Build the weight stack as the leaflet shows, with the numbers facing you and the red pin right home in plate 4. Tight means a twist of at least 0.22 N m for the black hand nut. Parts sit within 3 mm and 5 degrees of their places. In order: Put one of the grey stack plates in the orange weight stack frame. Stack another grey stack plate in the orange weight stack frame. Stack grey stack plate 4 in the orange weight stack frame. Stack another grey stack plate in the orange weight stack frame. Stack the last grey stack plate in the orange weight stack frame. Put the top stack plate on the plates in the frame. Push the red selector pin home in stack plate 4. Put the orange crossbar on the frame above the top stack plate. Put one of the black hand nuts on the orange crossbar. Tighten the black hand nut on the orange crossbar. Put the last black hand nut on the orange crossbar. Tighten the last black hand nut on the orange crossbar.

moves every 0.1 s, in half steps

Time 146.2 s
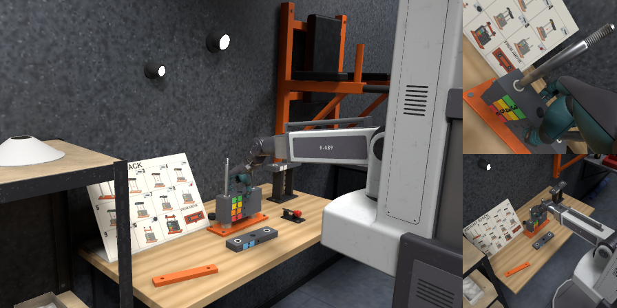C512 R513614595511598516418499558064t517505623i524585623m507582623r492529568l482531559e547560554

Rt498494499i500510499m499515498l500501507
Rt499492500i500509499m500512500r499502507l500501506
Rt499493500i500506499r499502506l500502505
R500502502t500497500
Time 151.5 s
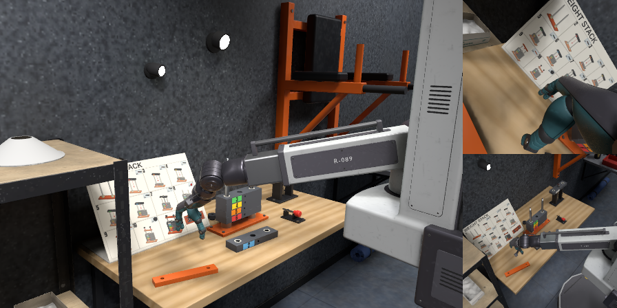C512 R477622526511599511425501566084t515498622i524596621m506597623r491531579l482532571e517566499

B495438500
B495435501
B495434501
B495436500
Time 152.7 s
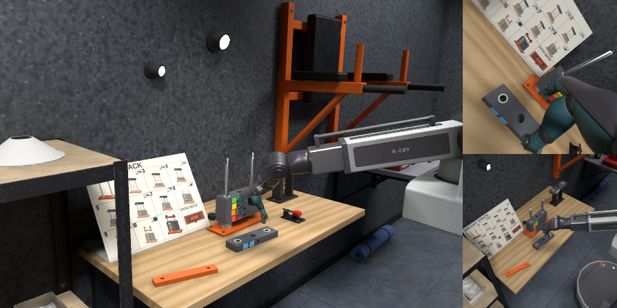C512 R523622557511599511424501565084t515498622i524596621m506597623r491531579l482532571e565566532

hold
hold
hold
R504504504
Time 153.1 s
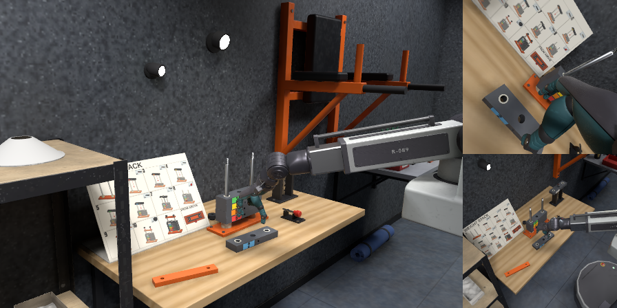C512 R523622556511599511424501565084t515498622i524596621m506597623r491531579l482532571e565566532

R506512504
R504530504
R502542502
R502540502
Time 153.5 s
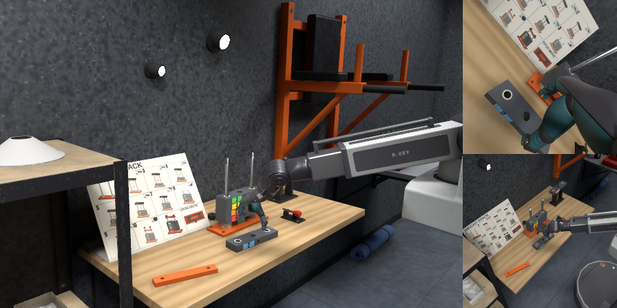C512 R524630556511599511424501566084t515498622i524596621m506597623r491531579l482532571e566571532

R500530502
R500514502
hold
hold
R500500502
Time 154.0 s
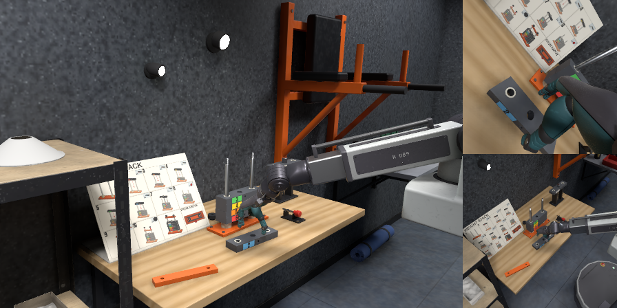C512 R524632556511599511424501566084t515498622i524596621m506597623r491531579l482532571e566575532

hold
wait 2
R498512506
R496526508
R496538508500502500500
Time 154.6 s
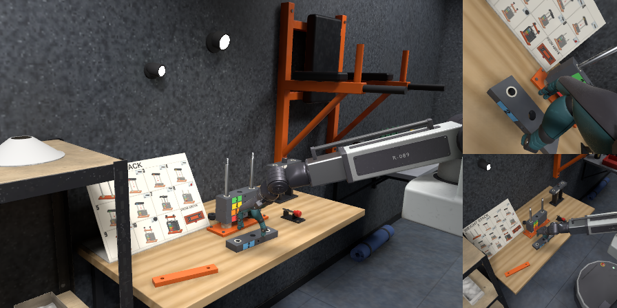C512 R524635557511599511424501566084t515498622i524596621m506597623r491531579l482532571e565577532

R498540506
R500532504
R500518502
R500508502
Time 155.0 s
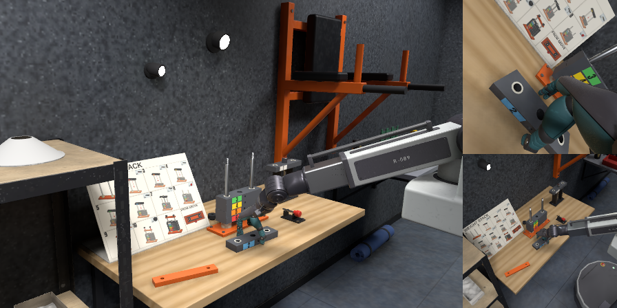C512 R524642557511599511425501566084t515498622i524596621m506597623r491531579l482532571e564583532

hold
hold
R500500504i500498500m500498500
R498500504t500504500i500495501m500495500
R496500506i500497501m500495500
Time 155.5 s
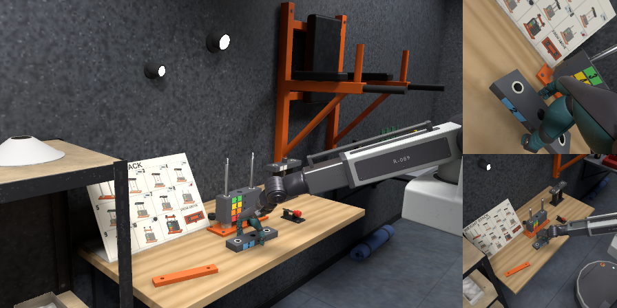C512 R523642558511599511425501566081t515498622i524594622m506595623r491531579l482532571e564583533

Ri500497501m500495500
R498500504t500504500i500495501m500495500
Ri500496501m500495500
Rt500504499i500495500m500495500
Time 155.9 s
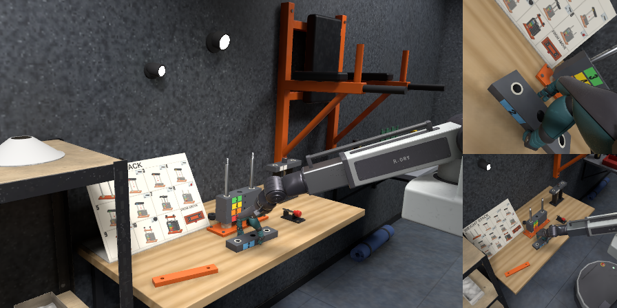C512 R523642558511599511425501566071t515503622i524589623m506589623r491531579l482532571e563583533

Rt500503500m500495500
Rt500503500i500496500m500495500
Rt500498500i500494500m500495500
Ri500493500m500495500
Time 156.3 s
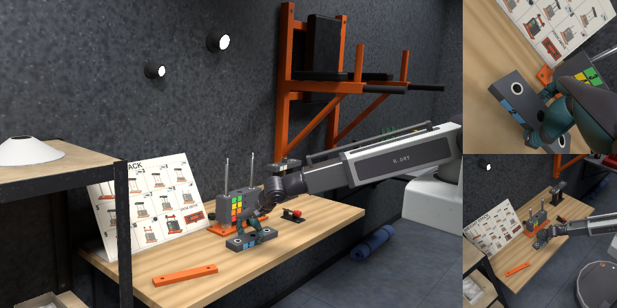C512 R523642558511599511425501566064t515505622i524584623m506583623r491531579l482532571e564583533

Rm500495500
Ri500495500m500495500
Ri500495500m500495500
Ri500495500m500495500
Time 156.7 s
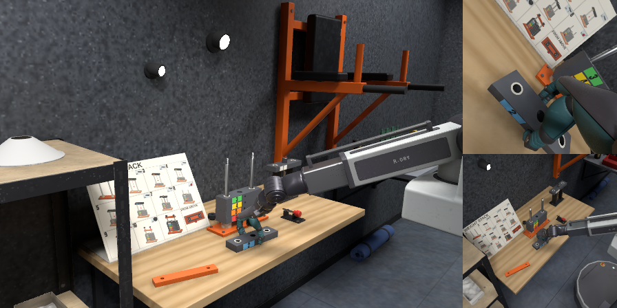C512 R523642558511599511425501566059t516503622i524576623m506577623r491531579l482532571e563583533

Ri500496500m500495500
Ri500496500m500495500
Ri500501500m500495500
Ri500501500m500495500
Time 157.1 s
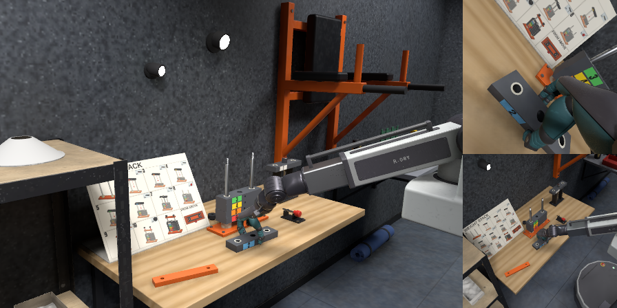C512 R523642558511599511425501566055t516503622i524575623m506571623r491531579l482532571e563583533

Rt500501500i500499500m500499500
Rt500510500i499494499m500496498r500499498l501500499
Rt501522499i499488498m500490496r500499496l501499496
Rt501532496i498483497m499484494l502499496
Rt501532494i498482496m499484494r500499496l502499496
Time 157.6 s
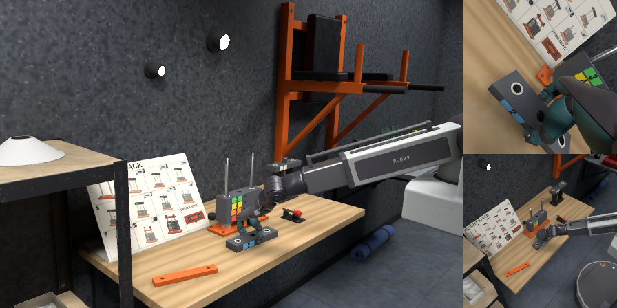C512 R523642558511599511425502566049t516508623i524573623m507570623r492531576l482531567e563583533

Rr500499496l502500496
R500500504500500500500i498481496r500499496l501499496
Rr500499496l501499496
Rr500499496l501499496
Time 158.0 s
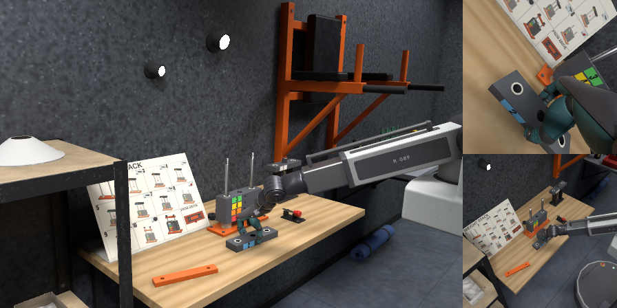C512 R523642558512599510425502566048t516508623i523574623m506570623r492529571l484530561e563583533

hold
Rr500499496l500500498
hold
R500498504r500499496l500501499
R500494504
R500488504
R500480504r500500497l500501499
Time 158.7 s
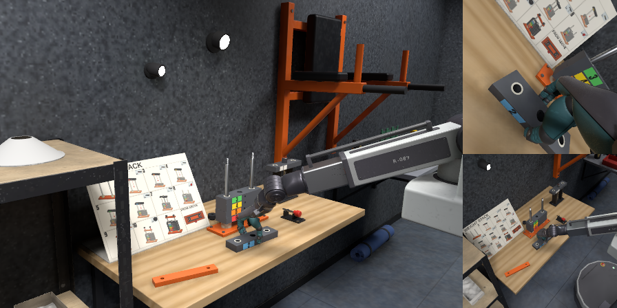C512 R523642558512599510425502566048t516509623i523574623m506570623r492528566l483531558e563583533

R500470502
R500464500
R500466500
R500458500
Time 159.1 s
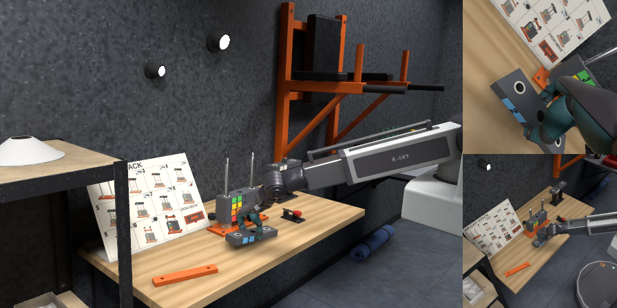C512 R523638558511599510425501566049t516509623i523574623m506571623r492528565l483531556e564579533

R500464500
R500476500
R500486502
hold
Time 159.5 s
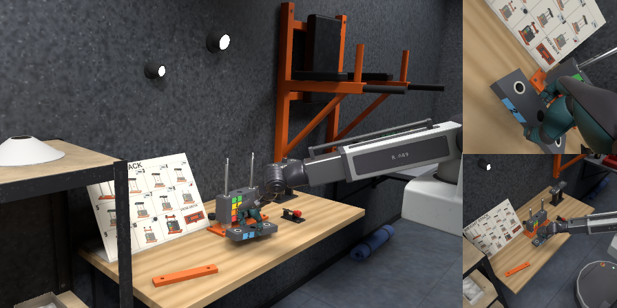C512 R523634558511599510425501566049t516509623i523574623m506571623r492528565l483531556e564576533

hold
R500486500
R500482500500500498500
R500474502498500496500
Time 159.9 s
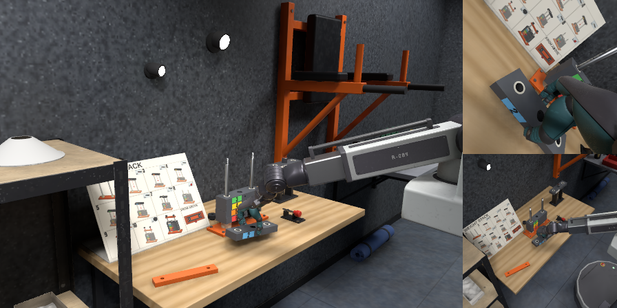C512 R523634558511599511425502566049t516509623i523574623m506571623r492528565l483531556e564576533

R500466506496502494500
R500460508496504492500
R501452514495506490500
R501444520495506490500
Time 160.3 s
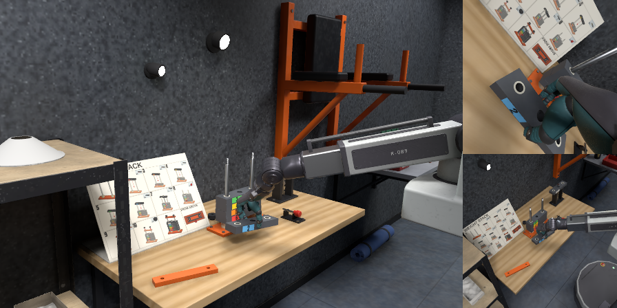C512 R523627560517598507427507568049t517509623i523574623m506571623r492528565l483531556e561569535

R502438528493506490500
R504438532493508488500
R502438532493506488500
R502436530493504490500
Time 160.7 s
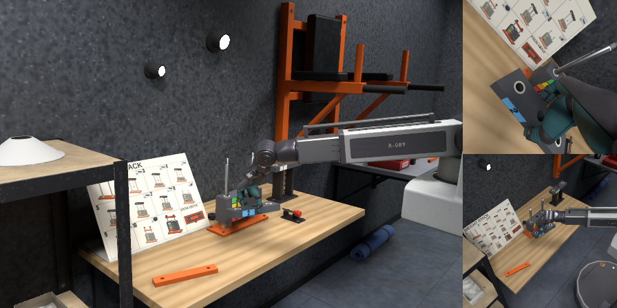C512 R524616566524597502431516571049t517509623i523574623m506571623r492528565l483531556e557559542

R504436530495502490500
R504436528496500492500
R503432526498496494500
R503432524498494496500
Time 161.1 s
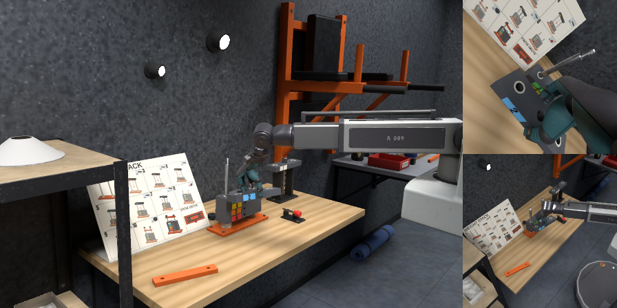C512 R524604572529596499432521570049t517509623i523575623m506571623r492528565l483531556e555548548

R503432520498492496500
R503432520500492498500
R501432520500490500500
R501432518500490498500
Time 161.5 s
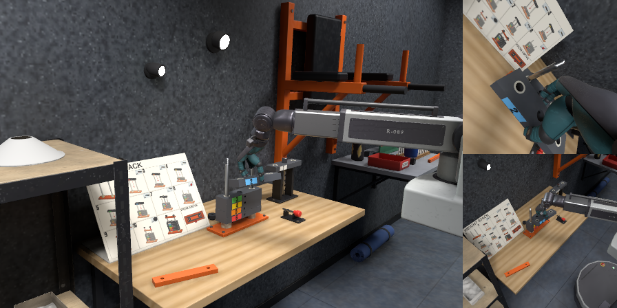C512 R525592576530595500428522566049t517509623i523575623m506571623r492528565l483531556e556537552

R499432518500490498500
R499432520500488500500
R497434522500488500500
R493434524500490500500
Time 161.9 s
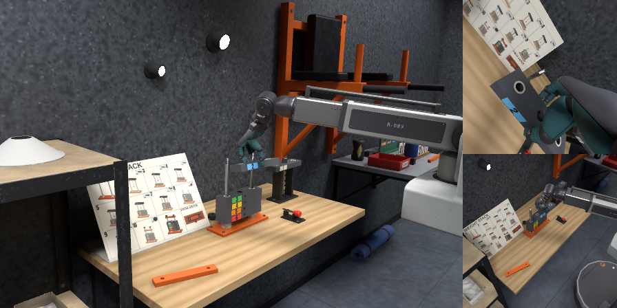C512 R525579580530595503423522559049t517509623i523575623m506571623r492528565l483531556e557527556

R487438527500490500500
R484442529500492498500
R476452533500494498500
R470462538
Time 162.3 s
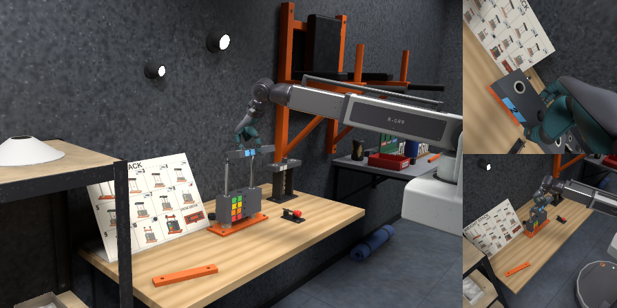C512 R521569586530595505419523554049t517509623i523575623m506571623r492528565l483531556e553518563

R466472538
R468482536500502500500
R472492530500504500500
R475496523
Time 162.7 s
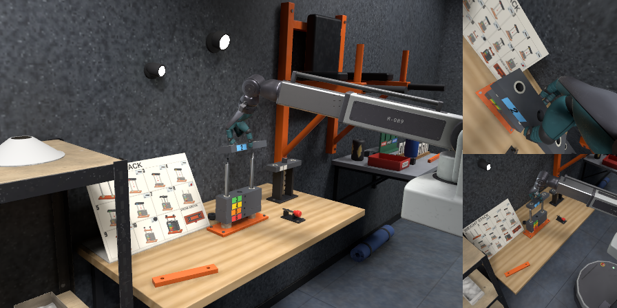C512 R514568594530595504420523555049t517509623i523575623m506571623r492528565l483531556e546517570

R483494515500502500500
R490492509
R496492504
hold
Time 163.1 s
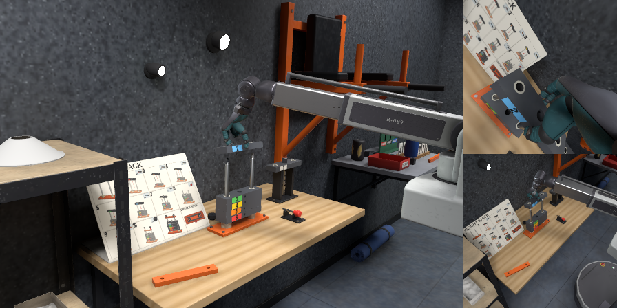C512 R511569596530595504420523556049t517509623i523575623m506571623r492528565l483531556e543518572

hold
R502488500
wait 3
R502488502500502498500
hold
